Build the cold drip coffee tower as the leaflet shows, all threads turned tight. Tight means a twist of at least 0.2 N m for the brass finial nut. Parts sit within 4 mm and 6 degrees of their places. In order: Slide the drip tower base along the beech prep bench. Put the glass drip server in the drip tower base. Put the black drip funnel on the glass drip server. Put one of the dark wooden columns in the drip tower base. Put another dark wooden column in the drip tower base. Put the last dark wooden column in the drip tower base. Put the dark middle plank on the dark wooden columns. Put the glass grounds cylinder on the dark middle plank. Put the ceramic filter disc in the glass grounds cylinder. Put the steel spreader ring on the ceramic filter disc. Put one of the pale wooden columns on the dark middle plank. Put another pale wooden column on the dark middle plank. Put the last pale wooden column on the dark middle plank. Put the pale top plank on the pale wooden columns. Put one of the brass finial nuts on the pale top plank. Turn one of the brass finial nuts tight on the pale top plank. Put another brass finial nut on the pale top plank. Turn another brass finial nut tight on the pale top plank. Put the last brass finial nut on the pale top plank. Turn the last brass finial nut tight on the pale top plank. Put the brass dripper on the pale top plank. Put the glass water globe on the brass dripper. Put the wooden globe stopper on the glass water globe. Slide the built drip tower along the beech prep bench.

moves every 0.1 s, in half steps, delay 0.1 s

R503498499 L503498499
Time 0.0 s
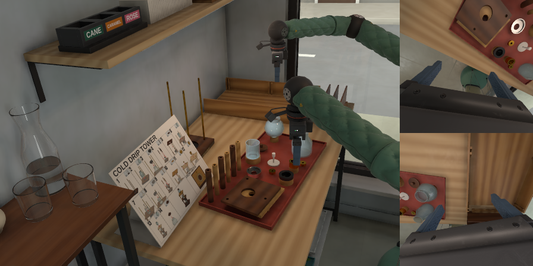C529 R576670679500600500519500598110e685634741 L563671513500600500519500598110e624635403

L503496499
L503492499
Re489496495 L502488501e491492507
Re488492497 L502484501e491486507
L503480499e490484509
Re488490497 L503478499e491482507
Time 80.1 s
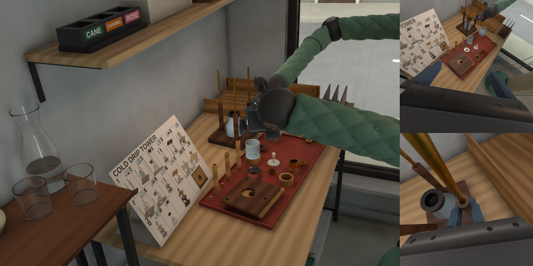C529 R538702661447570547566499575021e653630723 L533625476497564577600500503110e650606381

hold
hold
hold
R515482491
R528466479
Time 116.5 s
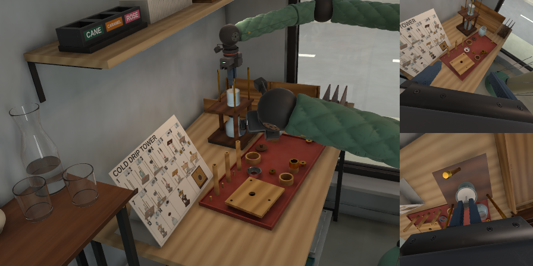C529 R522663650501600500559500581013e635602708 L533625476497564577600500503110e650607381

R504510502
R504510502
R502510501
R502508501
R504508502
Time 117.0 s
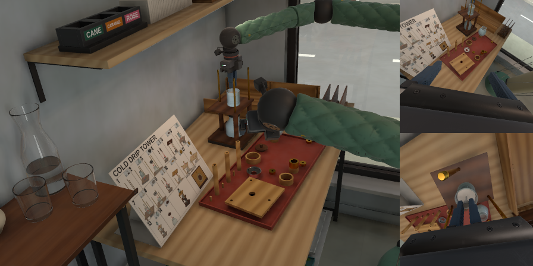C529 R522666650501600500559500581013e635603708 L533625476497564577600500503110e650607381

R503508503
R503508503
R504508502
R504508502
R502508501
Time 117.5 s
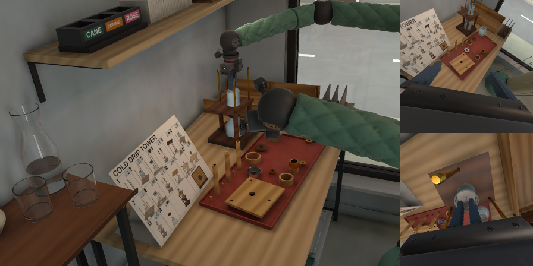C529 R522669650501600500559500581013e635605708 L533625476497564577600500503110e650607381

R502510501
R504510502
R504510502
R503508503
R504508502
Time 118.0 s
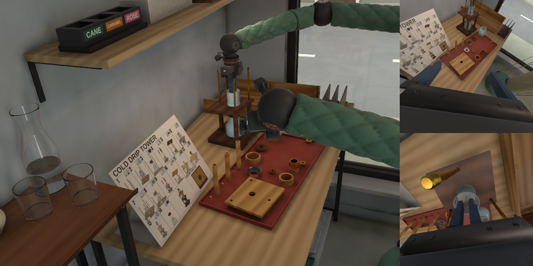C529 R522673650501600500559500581013e635606708 L533625475497564577600500503110e650607381

R504508502
R502508501
R501508503
R502508501
R504510502
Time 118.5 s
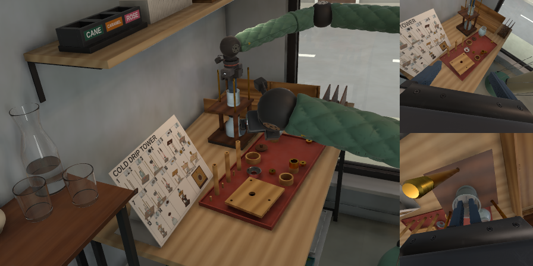C529 R521676650501600500559500581013e635608708 L533625475497564577600500503110e650607381

R504506502
R504496502
hold
hold
hold
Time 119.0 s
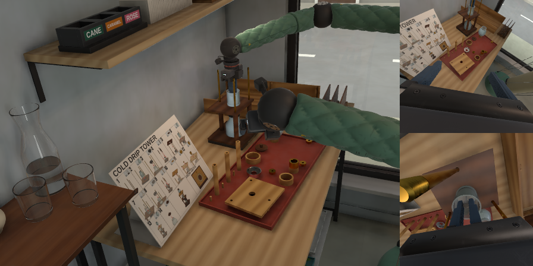C529 R522676650501600500559500581013e635608708 L533625476497564577600500503110e650607381

hold
hold
R503498503500500500510
R503498503500500500508
hold
hold
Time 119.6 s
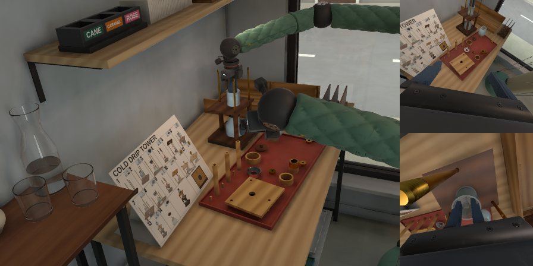C529 R522676650501600500559500581023e635608708 L533625475497564577600500503110e650607381

R504492502
R504474502
R502454501
R502442496
R503442486499502502500
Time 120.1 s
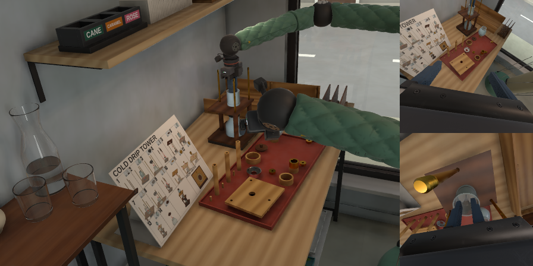C529 R521672650501600500559500581021e635606708 L533625476497564577600500503110e650607381

R503454456499506502500
R502470427500508500540
R505488405500510500540
R507500395500514500540
R513510391500516500540e456504439
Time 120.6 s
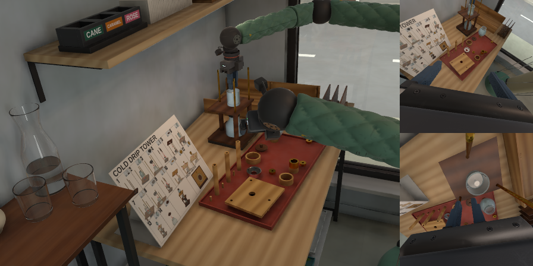C529 R522663633500600500564500577045e629602701 L533625475497564577600500503110e650607381

R518512388500516500520
R524514393500516500500
R530520396500518500500
R537532400499518502500
R537542405499518502500
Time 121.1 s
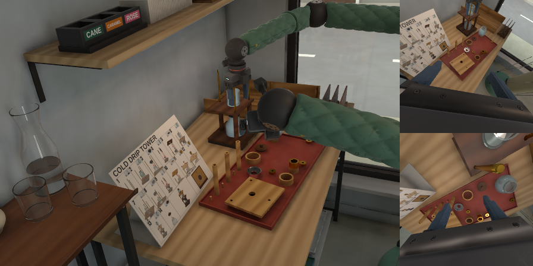C529 R526667607500600500574500567075e622602691 L533625475497564577600500503110e650607381

R535558415498518499500
R531572420498518499500
R524584432500518500500
R518590436499516502500
R513594447499516502500
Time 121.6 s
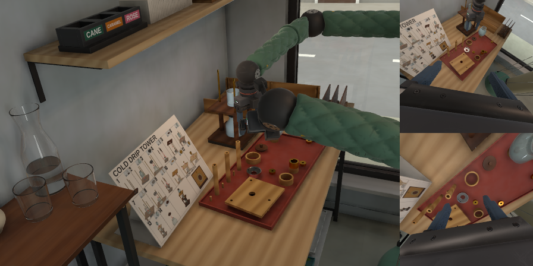C529 R534684585500600500584500554075e616611681 L533625475497564577600500503110e650607381

R509596452499514502500
R507594457500512500500e479556440
R503592462500512500500
R501570472499508502500
R502548484499504502500
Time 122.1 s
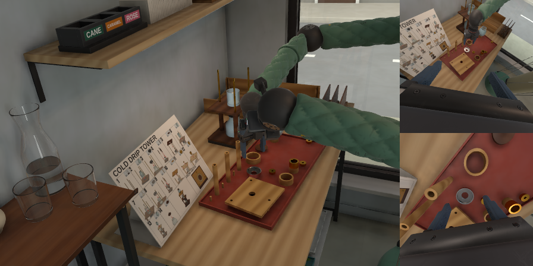C529 R535709572500600500590500543075e612624669 L533625475497564577600500503110e650607381

R503520493499502502500
R503504499
R501496503
hold
hold
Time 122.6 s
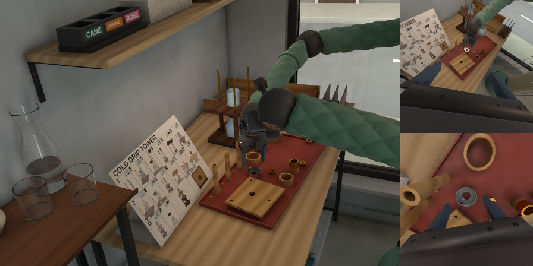C529 R535716569499600500591501541075e612628667 L533625475497564577600500503110e650607381

hold
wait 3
R504510502
R504526502
R502540501501500498500
R502540501
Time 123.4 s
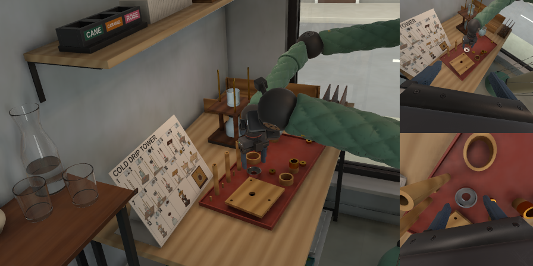C529 R535720569500600500591500541075e612631665 L533625475497564577600500503110e650607381

R502534501
R502524501
R502510501
hold
R504496502
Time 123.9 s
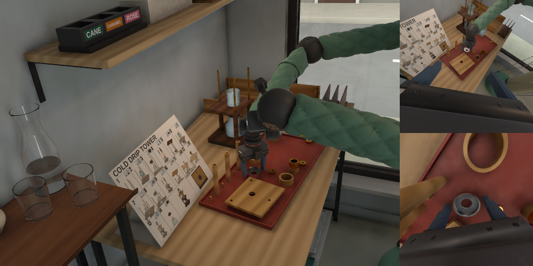C529 R535727569500600500591500541075e612634664 L533625476497564577600500503110e650607381

R504496502500500500478
hold
hold
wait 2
R502498501499500502493
hold
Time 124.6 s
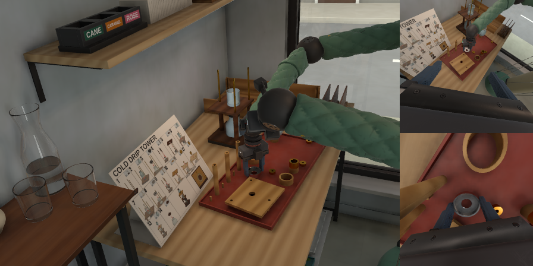C529 R535727569500600500591499541059e612634664 L533625475497564577600500503110e650607381

hold
R504474502
R506448507
R514422523
R527410544
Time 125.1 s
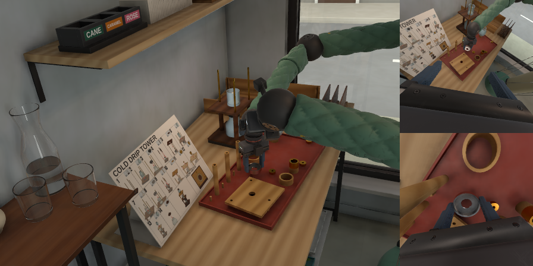C529 R536718571500600500591500541058e612629668 L533625475497564577600500503110e650607381

R537412563
R541420575
R539426583
R539428585
R535430588e536464565
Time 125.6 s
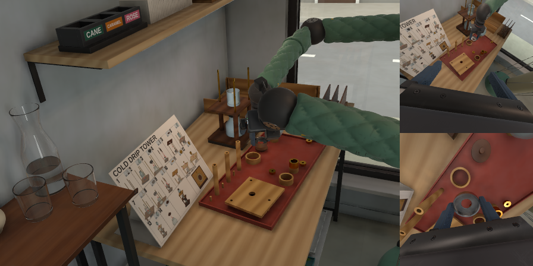C529 R545698589499600500591501541058e621618689 L533625476497564577600500503110e650607381

R531432593e539462564
R524434594
R517436596
R504432595
R492434598
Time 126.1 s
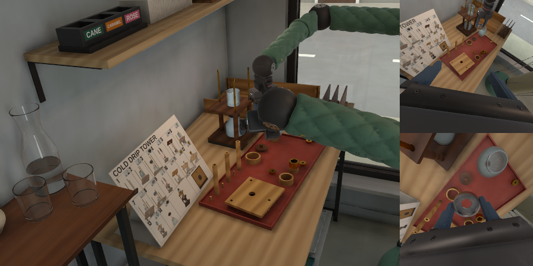C529 R550681614500600500591500541058e635608708 L533625476497564577600500503110e650608381

R477438592
R463438591
R451442583e502476501
R441446582
R431454578
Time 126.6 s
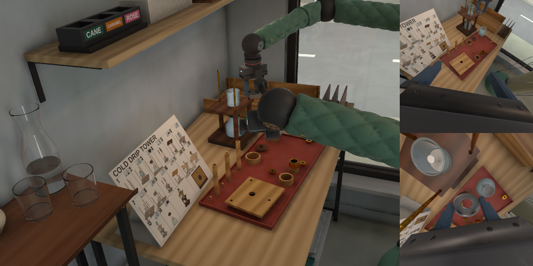C529 R541668634500600500591500541058e640602714 L533625476497564577600500503110e650607381

R425462571
R428478559
R437494548
R461514527
R481522514
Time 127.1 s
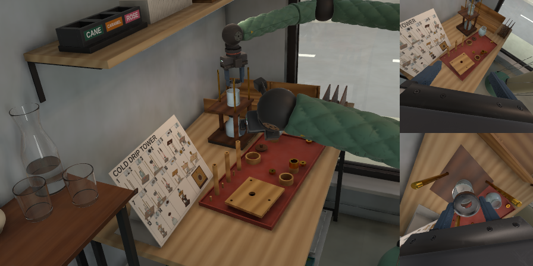C529 R522663650500600500591500541058e636601709 L533625476497564577600500503110e650607381

R498518506
R504506502
hold
hold
R502498501
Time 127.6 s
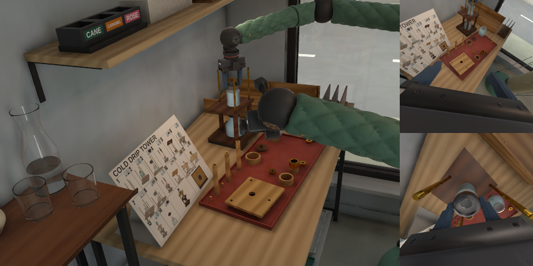C529 R522666651500600500591500541058e636602709 L533625476497564577600500503110e650607381

hold
R502498501
R502498501
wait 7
R504496502
hold
hold
hold
R503498503
R505504504
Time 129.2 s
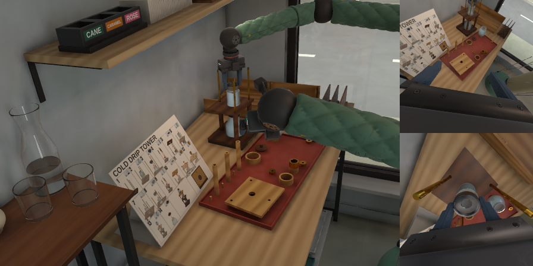C529 R521666650500600500591500541058e635602709 L533625476497564577600500503110e650607381

R506508502
R504510502
R504508502
R504508502
R504508502
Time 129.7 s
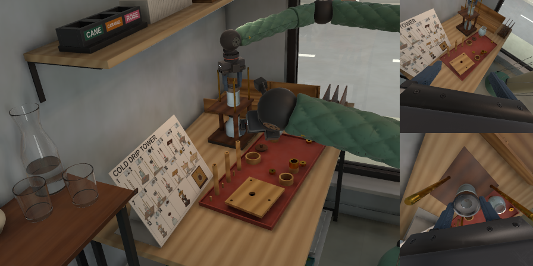C529 R522668651500600500591500541058e635604709 L533625476497564577600500503110e650607381

R504508502
R504506502
R503502503500500500500
R502496501
R502496501
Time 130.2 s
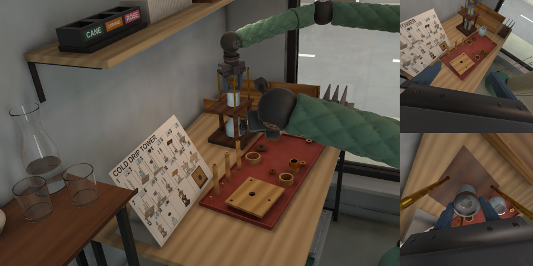C529 R522670651500600500591500541058e635605709 L533625475497564577600500503110e650607381

hold
hold
hold
hold
R504498502500500500517
hold
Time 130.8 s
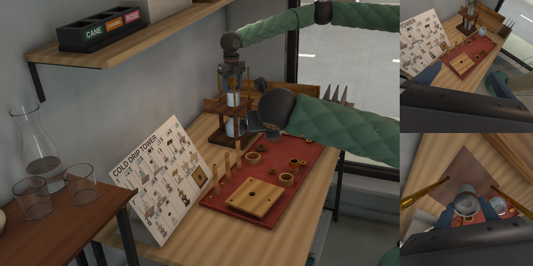C529 R522670651500600500591500541058e635605709 L533625476497564577600500503110e650607381

hold
hold
R501496503
hold
R504486502
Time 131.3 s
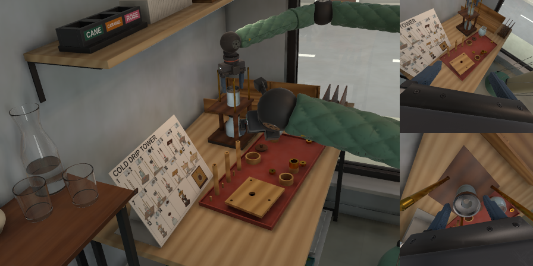C529 R521670651500600500591500541075e635605709 L533625476497564577600500503110e650607381

R504468502
R504456495
R503458482
R505474457502498501500
R503490430504496502500
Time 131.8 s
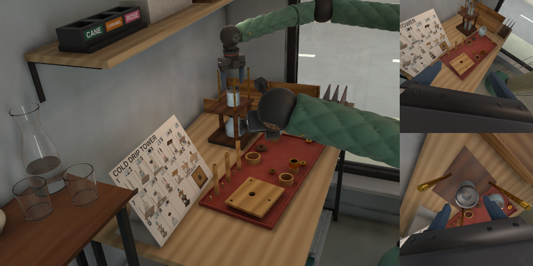C529 R522662646500600501591500541075e634601707 L533625475497564577600500503110e650607381

R502502410509490504461
R501508399512484507500
R500514400516480509500
R499516398517478511500e451494426
R497518402516476513500
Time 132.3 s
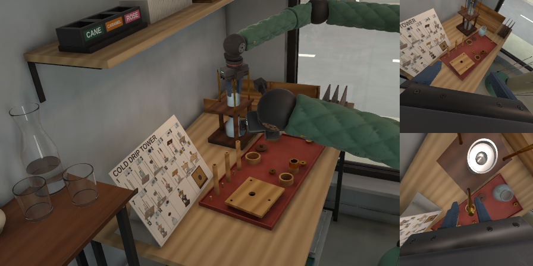C529 R521665623494599511585499552036e626600697 L533625475497564577600500503110e650607381

R497520402518474514500
R495526401519472517500
R492524397518472518500
R490526399518472518500
R488524402518472520500
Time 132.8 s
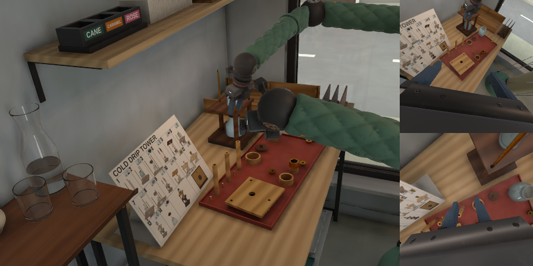C529 R518672594475594524569500573036e615598676 L533625475497564577600500503110e650607381

R487526400515470521500
R487526400515470521500
R486528401513472521500
R486530397512472522500
R487530400511474522500
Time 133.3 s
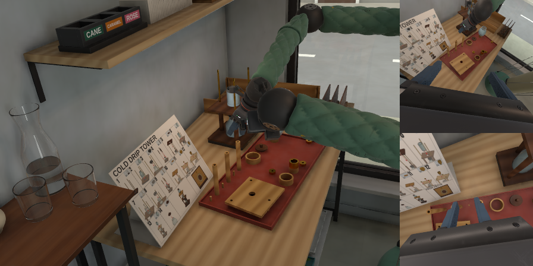C529 R514681567451583527547499588036e607599656 L533625475497564577600500503110e650607381

R488532398509476521500
R488530404505480519500
R491530406506480518500
R494524424505484515500
R499516445503490510500
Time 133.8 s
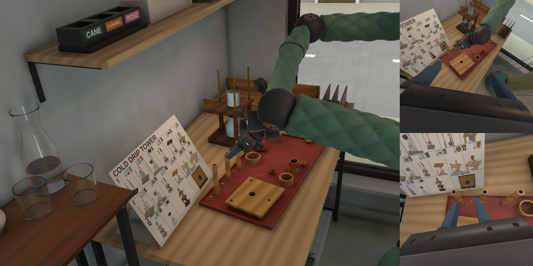C529 R511689542434572521530499595036e603604636 L533625475497564577600500503110e650607381

R501508470
R503502488499498502500
hold
hold
hold
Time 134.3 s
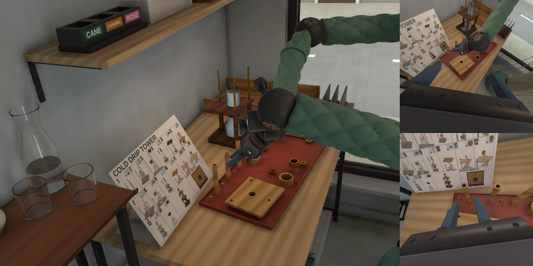C529 R511691538432571520528500596036e602606633 L533625476497564577600500503110e650607381

hold
hold
hold
hold
R491508505
R477522510
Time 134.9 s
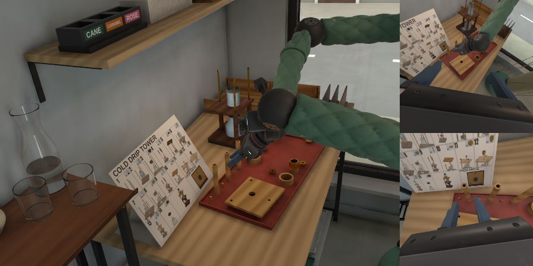C529 R510691538432571520528500596036e602606633 L533625475497564577600500503110e650607381

R462540514
R453548515
R453550515
R457544515
R466536514499498502500
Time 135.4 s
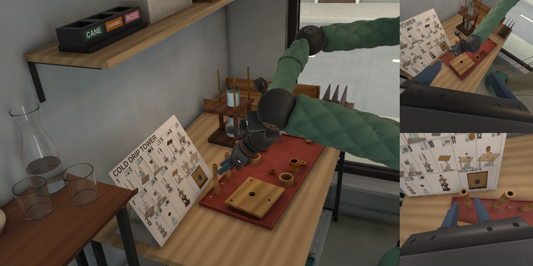C529 R499703541433571520528500596036e602616628 L533625475497564577600500503110e650607381

R478520511
R491508505
R499500502
hold
R504496502500500500464
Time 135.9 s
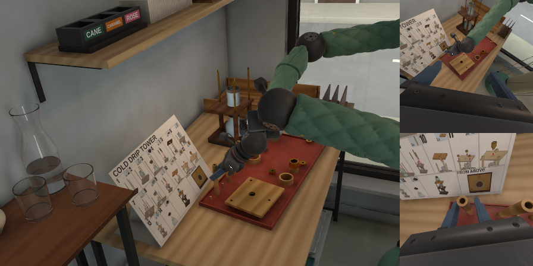C529 R494707542432571519528500596036e602618627 L533625476497564577600500503110e650607381

hold
R502496501
hold
hold
hold
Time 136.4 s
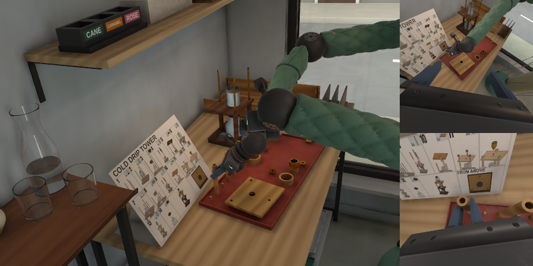C529 R494707542432571520528500596016e602618627 L533625475497564577600500503110e650607381

R503474503
R503452503
R504446510
R506454522
R505448545
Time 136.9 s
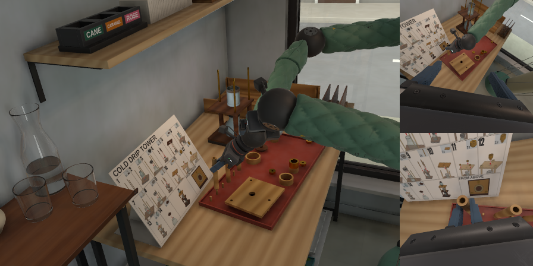C529 R495700543432571519528500596016e602614629 L533625475497564577600500503110e650607381

R507438568
R509430584500502500500
R510428591
R510426593500502500500
R511426595
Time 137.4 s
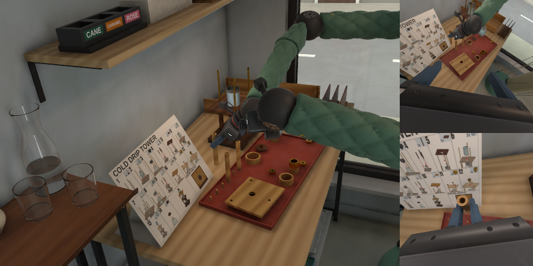C529 R496683562432570520528500596016e604602646 L533625476497564577600500503110e650607381

R511428595500502500500
R510426597500504500500
R510428597
R510428597
R510430597500504500500
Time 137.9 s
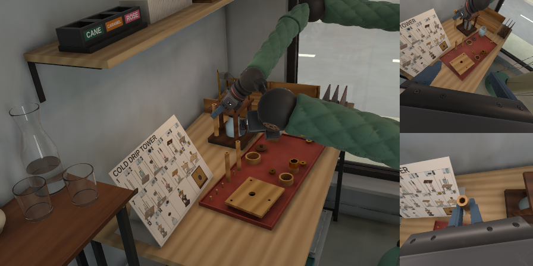C529 R498665587432570521530500595016e612590668 L533625475497564577600500503110e650607381

R510428597
R510428597
R511426600500502500500
R512432596501504498500
R510430597
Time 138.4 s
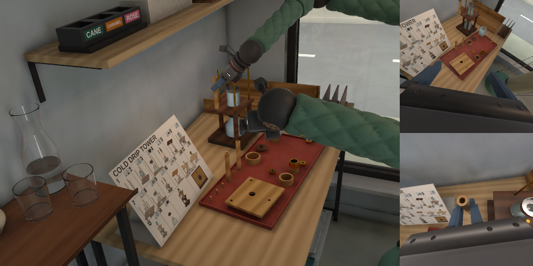C529 R500647612433570523532500595016e623580687 L533625476497564577600500503110e650607381

R511430595500504500500
R511432595
R511432600
R512432598500502500500e535482536
R512434598e535480532
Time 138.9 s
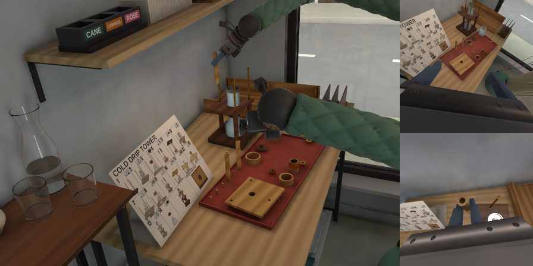C529 R502630637434571524534500594016e636574702 L533625476497564577600500503110e650607381

R509434599500504500500e533488531
R509452588e524500525
R509466573
R507490546
R505506526
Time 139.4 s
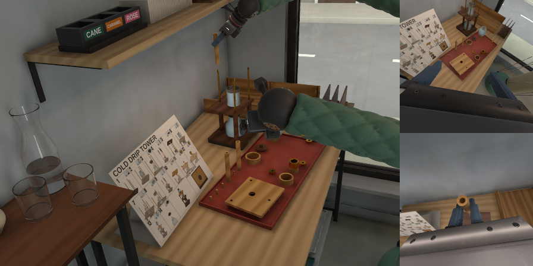C529 R504618659434571525536500593016e648570714 L533625476497564577600500503110e650607381

R503510508
hold
hold
hold
hold
hold
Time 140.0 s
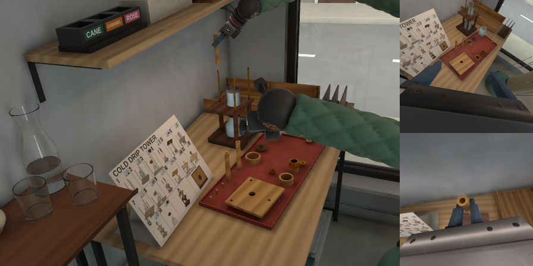C529 R504620660434571526536500593016e649570714 L533625475497564577600500503110e650607381

hold
R502514501
R502530501499500502500
R504534502
R504524502
R504522502
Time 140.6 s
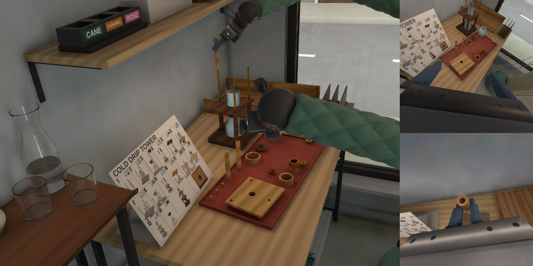C529 R504625660434570526536500593016e648573715 L533625475497564577600500503110e650607381

R504528502
R503546503
R503564503
R503580503e473538487
R503584503
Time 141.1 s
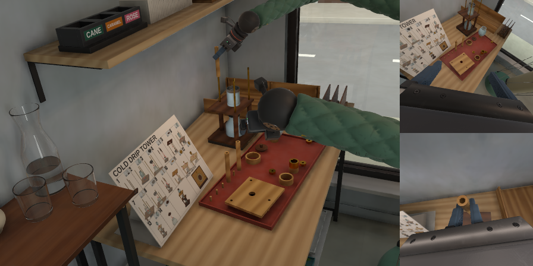C529 R504636660434570526536500593016e647578715 L533625475497564577600500503110e650607381

R504586502
R504584502
R504576502
R504566502
R504546502
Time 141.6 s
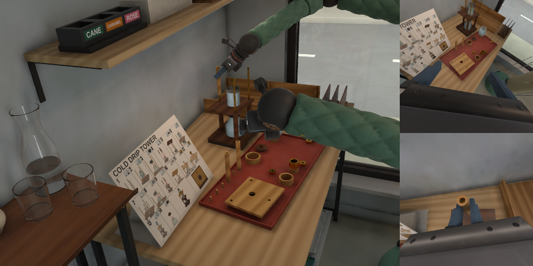C529 R504658660434570526536500593016e644587715 L533625476497564577600500503110e650607381

R504526502
R504510502
hold
hold
hold
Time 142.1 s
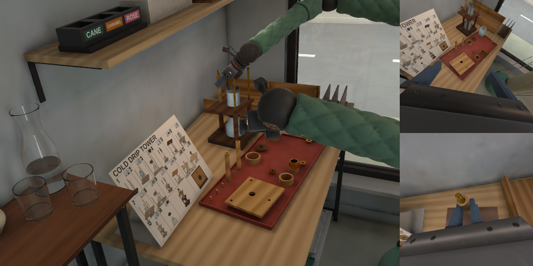C529 R504665660434570526536500593016e643591715 L533625475497564577600500503110e650607381

R504498502500500500520
hold
hold
hold
R504494500
R519480495
